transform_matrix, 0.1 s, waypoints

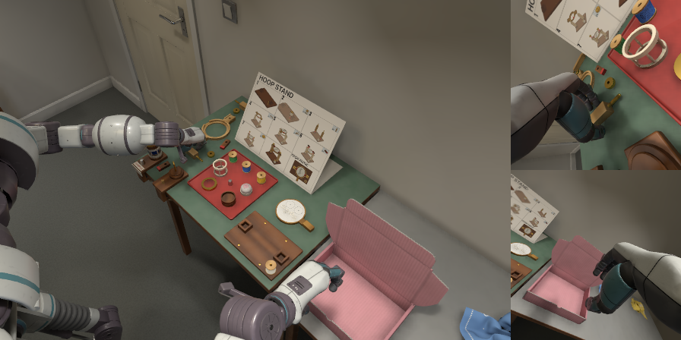R 667 -324 323, 34 3 -94, 88 34 33, 56, tips 21 20 153, 30 96 155, 6 96 154. L 561 523 27, -16 39 -91, -93 -38 0, 46, tips 21 -25 153, 34 -91 155, 9 -91 154. Base. Camera 430 -628 1164, 22 62 -75, 93 -36 -3
right matrix: -0.327 0.881 0.340 0.667 0.940 0.339 0.027 -0.324 -0.092 0.329 -0.940 0.323; gripper: 0.056; thumb: 0.021 0.020 0.153; index: 0.030 0.096 0.155; middle: 0.006 0.096 0.154
left matrix: 0.346 -0.925 -0.157 0.561 -0.837 -0.380 0.395 0.523 -0.425 -0.005 -0.905 0.027; gripper: 0.046; thumb: 0.021 -0.025 0.153; index: 0.034 -0.091 0.155; middle: 0.009 -0.091 0.154
base: 0.000 0.000 0.000

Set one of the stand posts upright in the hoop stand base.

right matrix: -0.327 0.881 0.340 0.667 0.940 0.339 0.027 -0.324 -0.092 0.329 -0.940 0.324; gripper: 0.055; thumb: 0.022 0.020 0.153
left matrix: 0.340 -0.926 -0.165 0.561 -0.840 -0.378 0.388 0.523 -0.422 0.007 -0.906 0.027; gripper: 0.036; thumb: 0.021 -0.030 0.153; index: 0.034 -0.086 0.155; middle: 0.009 -0.086 0.154
